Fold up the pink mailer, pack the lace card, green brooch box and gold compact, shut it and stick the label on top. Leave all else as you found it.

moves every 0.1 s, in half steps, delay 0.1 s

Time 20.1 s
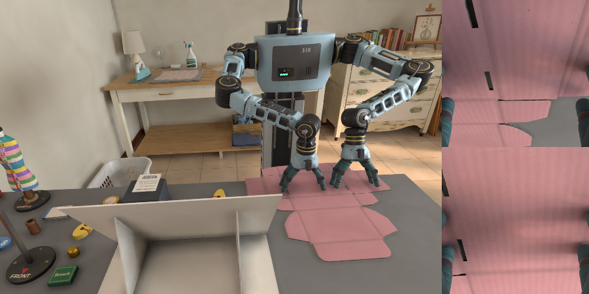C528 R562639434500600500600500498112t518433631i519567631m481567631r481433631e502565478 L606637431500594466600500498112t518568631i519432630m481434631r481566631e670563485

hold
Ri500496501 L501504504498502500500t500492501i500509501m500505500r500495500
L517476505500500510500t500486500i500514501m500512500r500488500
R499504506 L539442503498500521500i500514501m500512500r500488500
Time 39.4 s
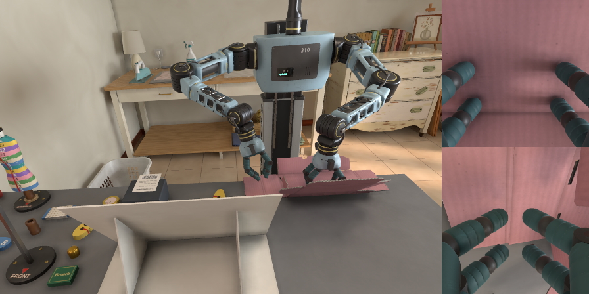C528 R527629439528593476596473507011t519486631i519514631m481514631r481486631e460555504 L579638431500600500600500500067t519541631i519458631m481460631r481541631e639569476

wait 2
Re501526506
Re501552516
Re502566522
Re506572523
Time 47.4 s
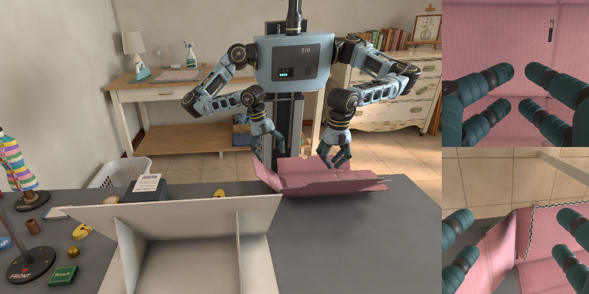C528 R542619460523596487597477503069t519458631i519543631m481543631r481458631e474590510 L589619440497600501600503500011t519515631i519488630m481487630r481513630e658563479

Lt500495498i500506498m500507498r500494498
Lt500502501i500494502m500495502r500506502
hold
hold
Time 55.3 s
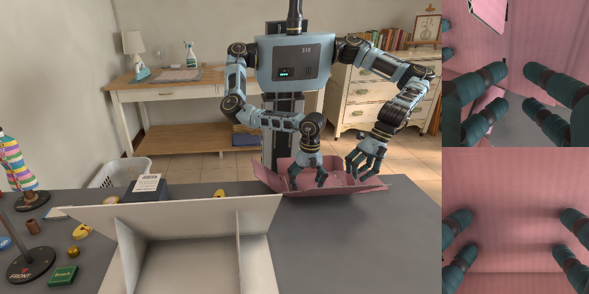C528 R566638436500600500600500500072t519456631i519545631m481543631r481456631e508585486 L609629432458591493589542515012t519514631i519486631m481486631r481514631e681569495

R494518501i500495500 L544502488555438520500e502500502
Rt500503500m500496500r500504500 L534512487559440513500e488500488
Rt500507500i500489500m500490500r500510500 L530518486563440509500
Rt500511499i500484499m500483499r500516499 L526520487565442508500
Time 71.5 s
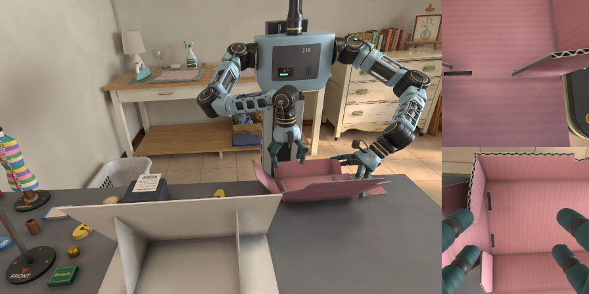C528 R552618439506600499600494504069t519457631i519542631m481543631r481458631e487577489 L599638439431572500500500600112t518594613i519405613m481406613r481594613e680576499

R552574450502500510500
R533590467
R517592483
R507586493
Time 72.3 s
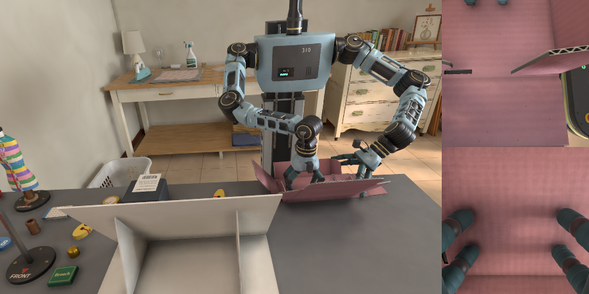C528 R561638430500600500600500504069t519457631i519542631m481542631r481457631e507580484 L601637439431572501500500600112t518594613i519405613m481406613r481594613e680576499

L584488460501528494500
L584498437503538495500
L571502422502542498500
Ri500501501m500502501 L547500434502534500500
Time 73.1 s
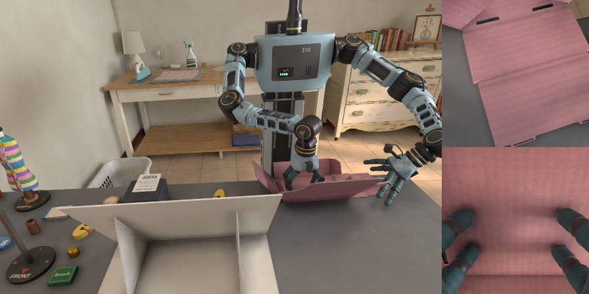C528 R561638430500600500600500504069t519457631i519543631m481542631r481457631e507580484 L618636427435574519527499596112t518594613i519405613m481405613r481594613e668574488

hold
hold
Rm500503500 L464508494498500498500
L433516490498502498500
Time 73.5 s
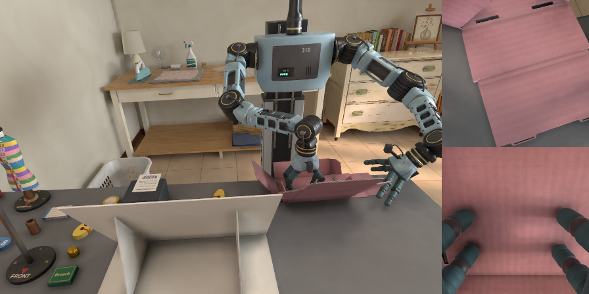C528 R561638430500600500600500504069t518457631i519542631m481542631r481457631e507580484 L618636426435574519527499596112t518594613i519405613m481405613r481594613e668574488

L413518492498504498500
Ri500502500 L416514499498506500500
L435508520e491506498
Rm500503500 L454506539
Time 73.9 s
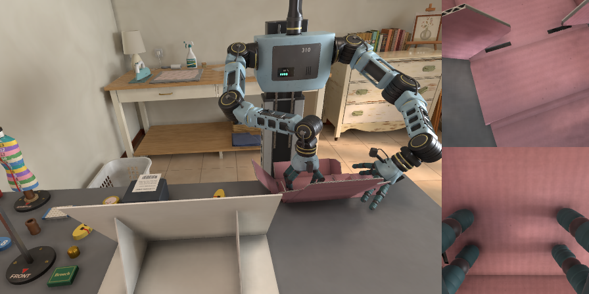C528 R561638430500600500600500504069t518458631i519543631m481542631r481457631e507580484 L606638426436574520530500595112t518594613i519405613m481405613r481594613e661576485

Rt500499500 L469504553500494500500
Rm500503500 L474502558500486500500
L471500550500474500500i500502502
Ri500502501m500504501 L462500538502464500500i500504504
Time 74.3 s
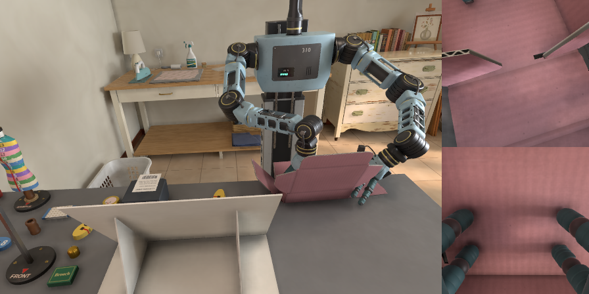C528 R561638430500600500600500504069t519457631i519542631m481542631r481457631e507580484 L601639433436575516525501597112t518594613i519402609m481405613r481594613e667577489

L458500524502456500500i500506505
L456500516502456502500i500506506
L465502511500468502500i500506505
Rm500505500r500501500 L475502507
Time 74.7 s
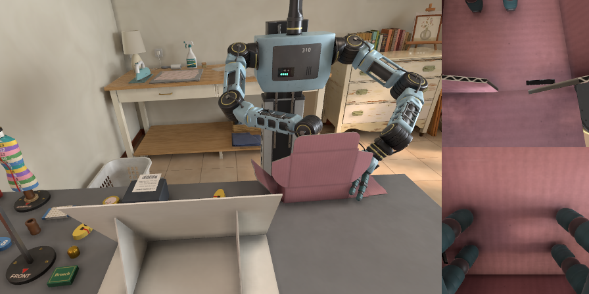C528 R561638430500600500600500504069t519457631i519542631m481542631r481457631e507580484 L596638436433574500500500600112t518594613i519405612m481405613r481594613e675577495

Ri500503500
Li500503502
Rm500506500 Lt502499501
Ri500504500r500502500 Li500501501
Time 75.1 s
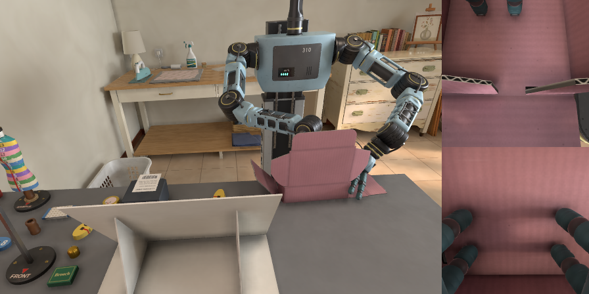C528 R561638430500600500600500505069t519456631i519541631m481541631r481456631e506580484 L595638437432573497496501600112t517595612i519408615m481405613r481594613e677577497

Ri500505500m500507500 Lt503499501
Li500500499
Rt500501501 L489502498t502486510i500501501m500513509r500487509
Rr500503501 L495500495
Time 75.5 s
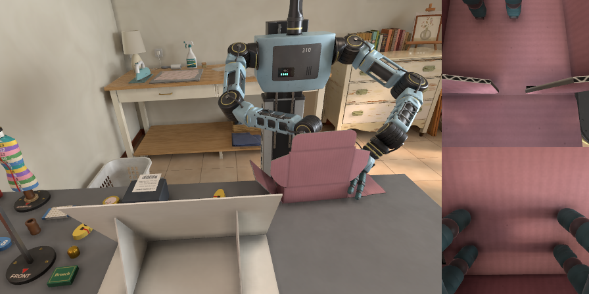C528 R561638430500600500600500504072t519455631i519543631m481545631r481456631e506580484 L594638437432573497496501600112t519595612i519408614m481406613r481593614e677578496

Rt500504500i500496500m500496500r500506500 L499498492501502496500t500487508i500499499m500512507r500487508
Rt500508500i500488500m500488500r500512500 L500498488t500502498m500511506r500489506
Rt500514500i500480499m500480499r500520499 L499496486m500510506r500490506
Rt500516499i500477498m500477498r500523498 L502496487t500506496m500511507r500494504
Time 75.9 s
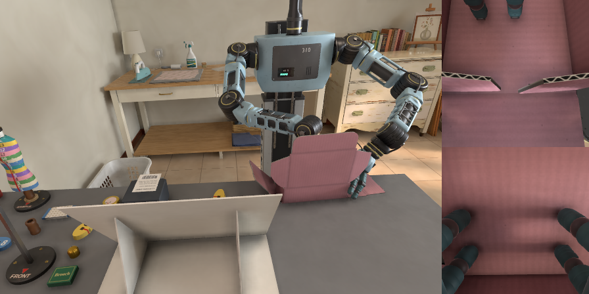C528 R561638430500600500600500504070t518456631i519542631m481544631r481458631e507580484 L594638436433574498497500600112t519585619i519407614m481420622r481579623e676577496

Rt500512499i500485499m500484499r500515499 L504496487500500500500m500499500r500496503
Rt500504500i500496500m500495500r500504500 L504498489500500502500r500496503
Rt500499501i500504501m500503501r500495501 L504500489501500504500t500491506i500511508m500514505r500486505
Rt500497501i500507501m500506501r500492501 L502502491501500504500t500481511i500525516m500533510r500469508
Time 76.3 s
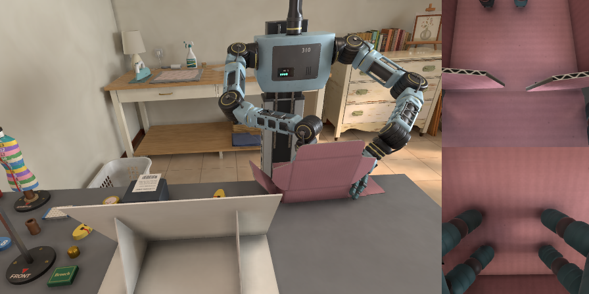C528 R561639430500600500600500504048t518465630i519529630m481529630r481472630e507580484 L595638434432574498497500600112t519589617i519408615m481422624r481574627e676577495

Rt500496501i500508501m500508501r500491501 L501502494501500504500t500474513i500537519m500547510r500454507
Rt500495501i500510501m500509501r500490501 Lt500479510i500530515m500538507
R496504501m500510501 Lt500470510i500542510m500546504r500453503
R494478499t500495500i500509501r500493500 Lt500476508i500531507m500536503r500461503
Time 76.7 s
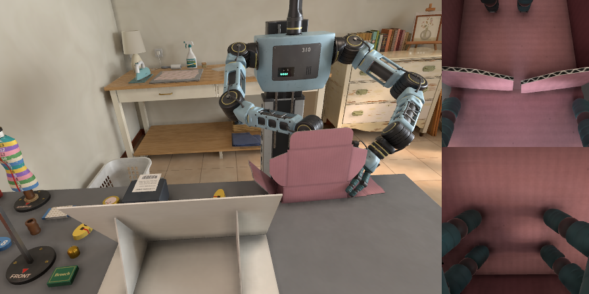C528 R562638430499600500600501504052t518464631i519532630m481532630r481466631e507580483 L596636434430572497496500600112t518574626i519426627m481440631r481563631e676577496

R494466499500502498500i500507501m500508501r500494500 Lt500484506i500521506m500524504r500472504
R494466499t500497500i500505500m500506500r500495500 Lt500488505i500513504m500517503r500479504
R496480501500502500500t500497500i500504500m500504500r500496500 Lt500491504i500509503m500513503r500483504
R498492500 Lt500492504i500507503m500510503r500486504
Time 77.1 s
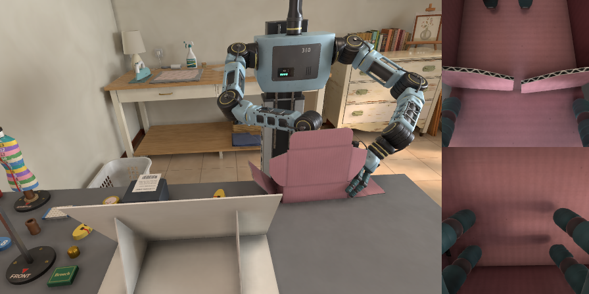C528 R561634430500600500600500504065t518459631i519540631m481541631r481459631e506579483 L596636434431572497496500600112t518574626i519427627m481440632r481563631e676577496

Lt500493503i500506502m500508502r500488503
Li500505502r500489503
L496514501500500500500t501494503i500498499m500507502
Li500496498
Li500496498
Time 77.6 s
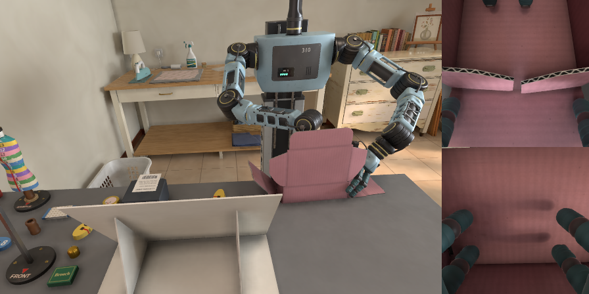C528 R561634430500600500600500503069t518457631i519542631m481542631r481458631e506579483 L596636434431572498497500600112t518574626i519425626m481440631r481563631e676577496

Lt500494503i500497499
Li500500501
Li500504503
hold
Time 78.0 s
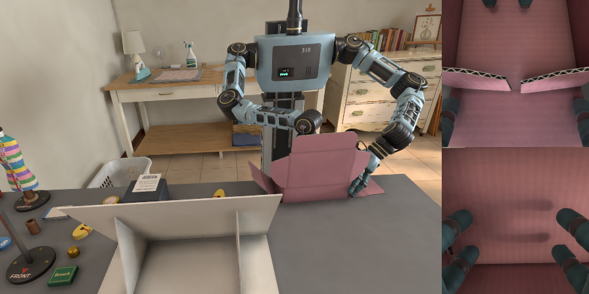C528 R561634430500600500600500503069t518457631i519542631m481542631r481458631e506579483 L596636434431572498497500600112t518574626i519420623m481439631r481563631e676577496

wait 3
R489458504500498500500t500512500i500488500m500488500r500512500
R478420510500498498500e464472492
R459400522497496496500t500512500i500488500m500488500r500512500 Le495500495
R444410537495496493500t500512500i500488500m500488500r500512500
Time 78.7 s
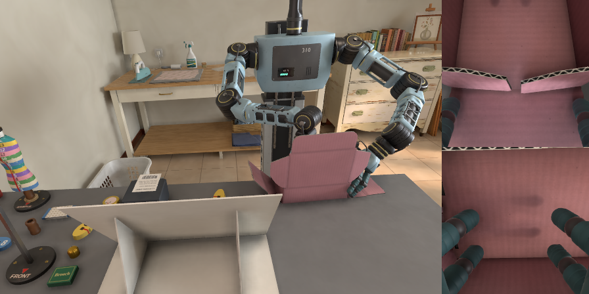C528 R560629431500600500600500504054t518465631i519535631m481535631r481464631e504578483 L596636434430572498497500600112t518574626i519421624m481439631r481563631e676577496

R425436557490496488500t500503500i500498500m500498500r500502500
R410462576485498483500t500508498i500488497m500488497r500512497
R398484586481498477500t500505500i500495500m500495500r500504500
R391496590479498475500t500504500r500504500
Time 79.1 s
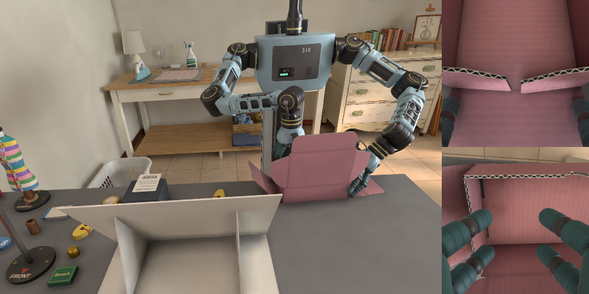C528 R550617438506600494600494506037t518474631i519527631m481527631r481473631e487576488 L596636434430572498497500600112t518574626i519421624m481439631r481563631e676577495

R388510586477496476500i500498500m500498500r500502500
R388522576476496478500t500511496i500482494m500482494r500518494
R386536564472494479500t500501500i500499500m500499500r500501500
R386548552468494480500t500506499i500492498m500491498r500508498
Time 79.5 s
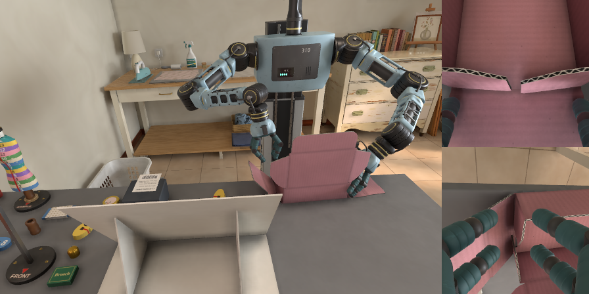C528 R533617451520596481598482509023t518480630i519519630m481519630r481480630e463574509 L596636434431572498497500600112t518574626i519421624m481439631r481563631e676577495

R385560540466494482500t500495502i500508503m500508503r500493503
R389566529462492483500
R414562510460492481500r500494502
R445552488457490479500
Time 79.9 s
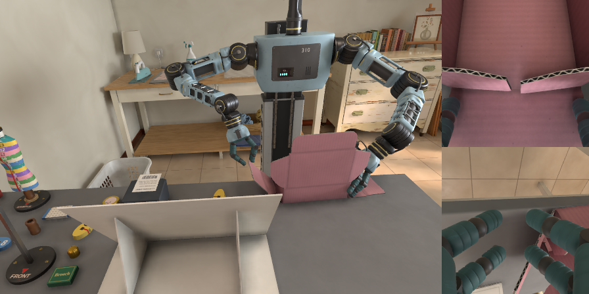C528 R513627458532587463595473518023t518480631i519519631m481519631r481481630e449554535 L596636434431572498497500600112t518574626i519421624m481439631r481563631e676577495

R477538453459490479500
R500524425468490482500
R518502409488490482500
R530478409510488480500
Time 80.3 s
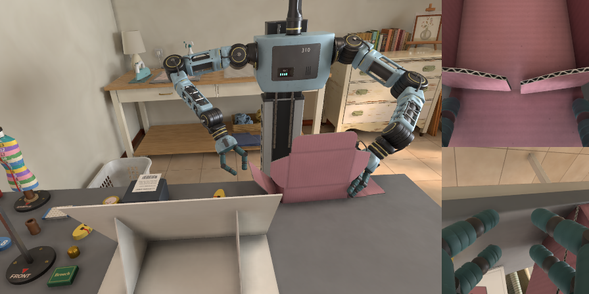C528 R509633452543575450590467528026t518479631i519521631m481521631r481479631e449554536 L596636434431572497497500600112t518574626i519421624m481439631r481563631e676577495

R546458418532488478500
R562446429545486477500
R576442437552490486500e552558395
R583444444554494496500
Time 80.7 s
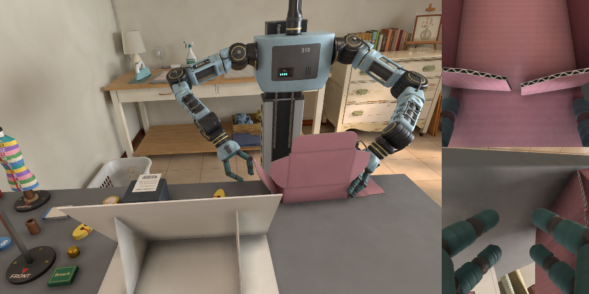C528 R514629439553575461584455528026t518479631i519521631m481521631r481479631e453566526 L596636434431572497497500600112t518574626i519421624m481439631r481563631e676577495

R590450457552500508500
R588456471544504518500
R565470486530504517500
R535482493
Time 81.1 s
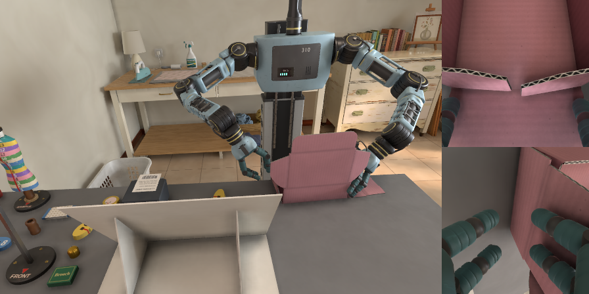C528 R528621432553583485584449516026t518479631i519521631m481521631r481479631e463573508 L596636434431572497497500600112t518574626i519421624m481439631r481563631e676576495

R512494498507502505500
hold
hold
Ri500501500
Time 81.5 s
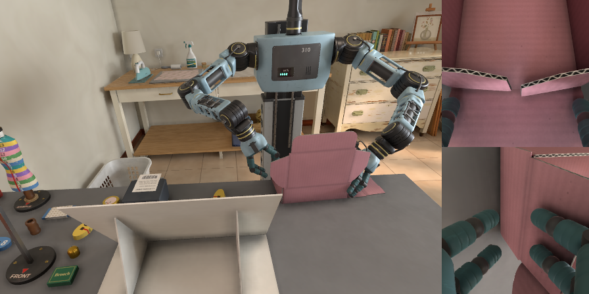C528 R532619432549587490587452511025t518479631i519521631m481521631r481479631e467573503 L596636434431572497497500600112t518574626i519421624m481439631r481563631e676576495

R510500500500500502500
R522500500499500506500
R533504502500500510500i500502500
R537510501499502514500
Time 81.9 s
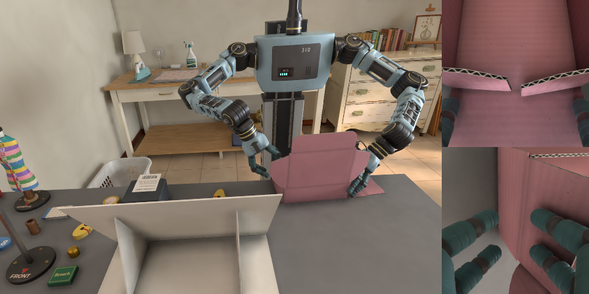C528 R534619432547588490588454511025t518479631i519520631m481521631r481479631e468573502 L596636434431572497497500600112t518574626i519421624m481439631r481563631e676576495

R535516502499502516500
R531524502499502518500
R525528501499504518500i500506502
R518532501499504518500
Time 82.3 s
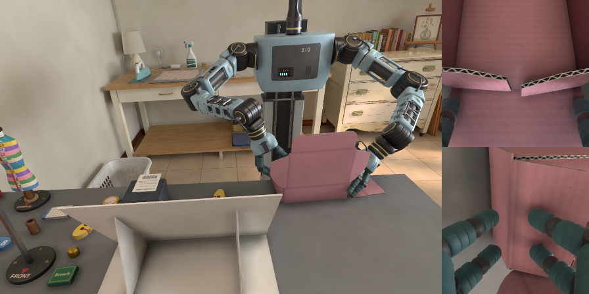C528 R539621432538592489592463510023t518479631i519519630m481521631r481479631e472573498 L596636434431572497497500600112t518574626i519421624m481439631r481563631e676576495

R510534500500504520500i500507503
R508536500498502523500
R504540501499504525500i500507503
R502544502497504529500
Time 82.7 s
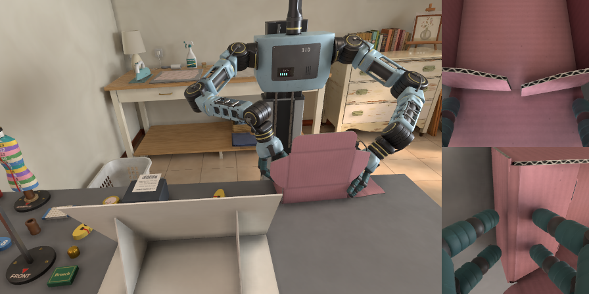C528 R541626432528595488596473509029t518479631i519524632m481521631r481479631e475574495 L596636434431572497497500600112t518574626i519421624m481439631r481563631e676576495

R500546502498506533500
R502552502499506539500i500499500
R502546500498504535500i500497500
Ri500496499
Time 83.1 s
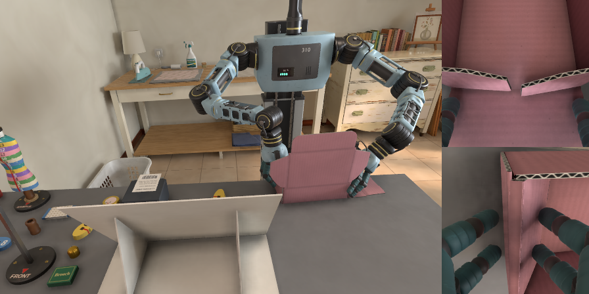C528 R541633432509599487599491506031t518479631i519526633m481523631r481479631e481576492 L596636434430572497497500600112t518574626i519421624m481439631r481563631e676577495

R498514500498502513500i500496499
R498506500i500495498m500498499
Rm500498499
Ri500495499m500498499
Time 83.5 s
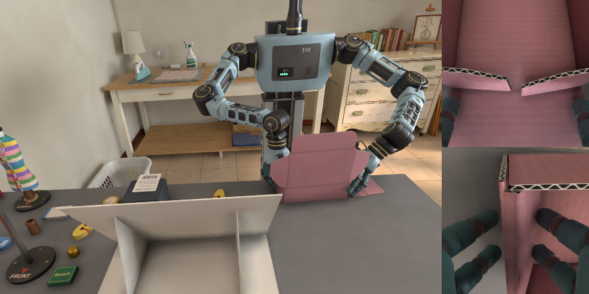C528 R541635432504599486600497506028t518479631i519524632m481522631r481479631e482576491 L596636434430572497497500600112t518574626i519421624m481439631r481563631e676576495

hold
Rt500504500i500499500m500500501r500504500
Rm500501500
R496502499t500504500i500501500r500504500
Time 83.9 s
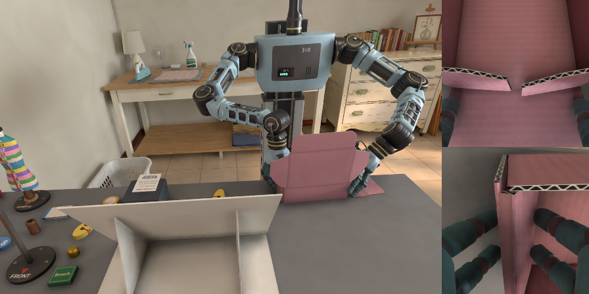C528 R541635432504599486600497505026t518480631i519523631m481521631r481480631e482576491 L596636434430572497497500600112t518574626i519421624m481439631r481563631e676576495

R494502499502500498500t500504500r500504500
R494502499501500496500t500504500r500504500
R494500499501498494500t500504500r500504500
Rt500504500m500501500r500504500
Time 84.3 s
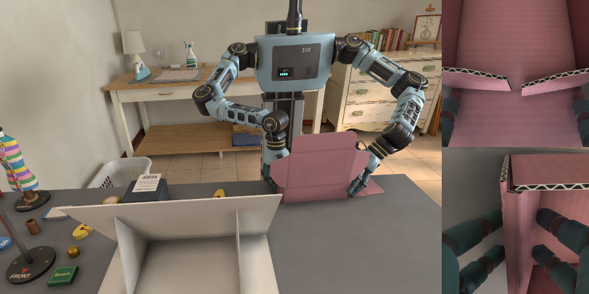C528 R541635432506599487600495506022t518486631i519525631m481523631r481485631e481576491 L596636434430572497497500600112t518574626i519421624m481439631r481563631e676576495

R496500501499498496500t500504500r500504500
Rt500504500r500504500
R498500500t500499500r500502500
Rt500508496i500483495m500485496r500513494
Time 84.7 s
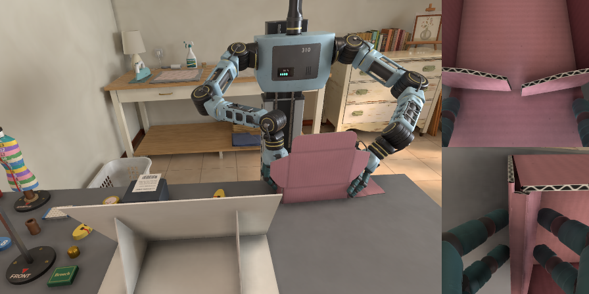C528 R540635432507599486600493506021t518488631i519526632m481524631r481488631e481576492 L596636434431572497497500600112t518574626i519421624m481439631r481563631e676576495

Rt500518491i500468487m500470488r500526485
Rt500525486i500460479m500462480r500535476
Ri500472484m500472484r500531478
Rt500519488i500475486m500475486
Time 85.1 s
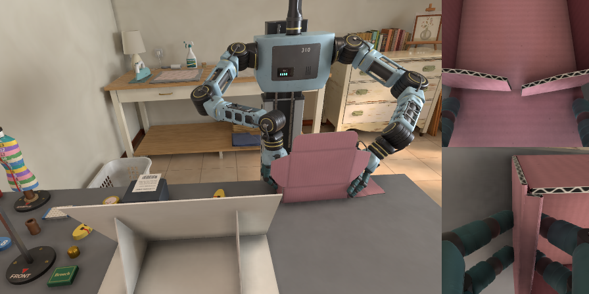C528 R540635432507599487600494506003t518494628i519513629m481513628r481494629e480576492 L596636434430572497497500600112t518574626i519421624m481439631r481563631e676576495

Rt500514492i500481490m500481490r500523485
R504500499t500511494i500486493m500485493r500519489
R504504499t500509496i500489495m500489495r500516491
R504510499t500507497i500491497m500491497r500514493
R504512499t500506497i500493497m500492497r500512494
R504512499i500494498m500493498r500511495
R504514499t500506498i500495498m500494498r500510495
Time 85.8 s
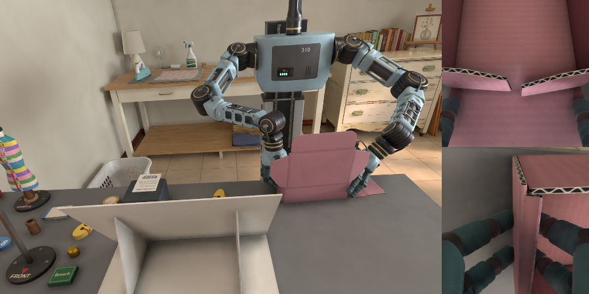C528 R539636432507599486600494506004t518493629i519514629m481514629r481493629e481576492 L596636434431572497497500600112t518574626i519421624m481439631r481563631e676576495

Rt500505498m500495498
Ri500496498
Ri500496499m500495498r500509496
hold
Rt500504499
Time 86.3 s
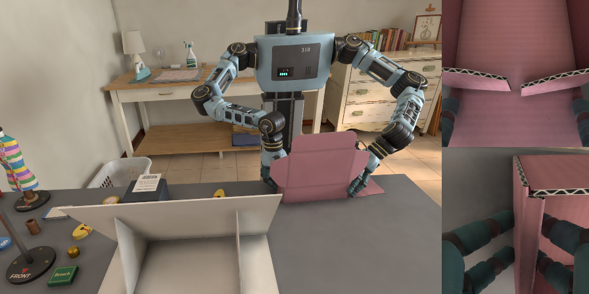C528 R539636432507599486600493506005t518494628i519515629m481515628r481494628e481576492 L596636434431572497497500600112t518574626i519421624m481439631r481562631e676577495

Rt500505498i500493498m500493497r500511495 Lt500496502i500503502m500506502r500492502
R506508501t500509496i500488495m500487495r500515492 Lt500499501i500501501m500502501r500497501
R506504501i500487495r500516492 L500510500t500501499i500499499m500499500r500501500
R506502501m500487495 L514496501501500494500t500503498i500497498m500497500r500503500
L533478504502500487500t500505496i500495496m500495499r500505499
L558454505500500480500t500513492i500490492m500477488r500522488
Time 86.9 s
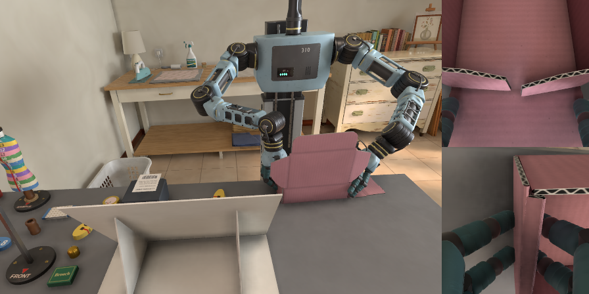C528 R540636432508599486600493506004t518494628i519515629m481514628r481494628e481576492 L596636434432573498497500600112t518577625i519419623m481438632r481564631e676576495

R502502502m500486494 L570436505500500476500t500509494i500495495m500477486
L556446506500500480500t500502499i500501500m500484490r500514491
L533466504m500494496r500505497
Li500502501
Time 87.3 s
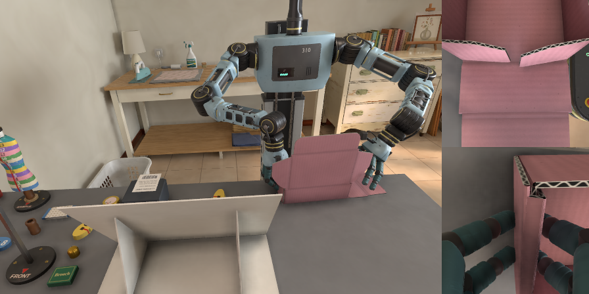C528 R540636432508599486600493506004t518494628i519515629m481515629r481495628e481576492 L606628434440580497496500600112t518585620i519416620m481418621r481583621e682570497

hold
Lm500501500r500499500
hold
hold
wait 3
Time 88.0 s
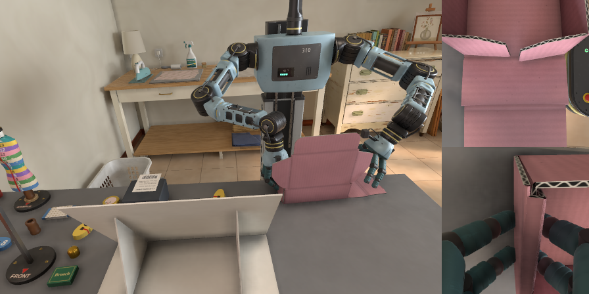C528 R540636432508599486600493506004t518494628i519515629m481515629r481495628e481576492 L607627434442581498496500600112t518583621i519417621m481419621r481582621e683568497

R500504510500502500500 L499500506500502500500
R499504518500506500500 L500500508500504500500
R497502529502508500500e487498508 L498498513500506500500
R497502537502508500500e484498511 L499498514500508500500
R497502539502508500500e482498512 L497498515500510500500
